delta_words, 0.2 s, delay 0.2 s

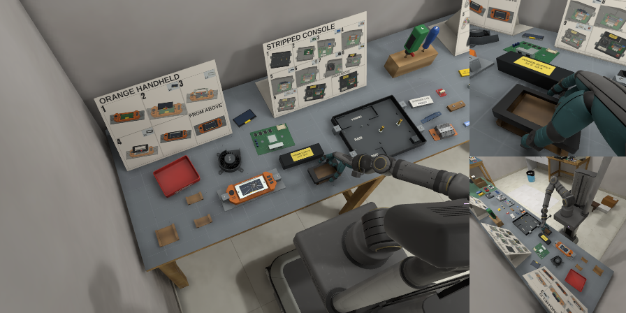R 321 1223 570, -55 80 -23, -38 0 92, 47, tips 13 -2 104, 13 79 105, 5 37 60. Base. Camera 1244, -1 89 46, 100 1 0

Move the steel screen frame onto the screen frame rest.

R left 1 up 14 close 1t500500500i500500500m500500502 B500500500
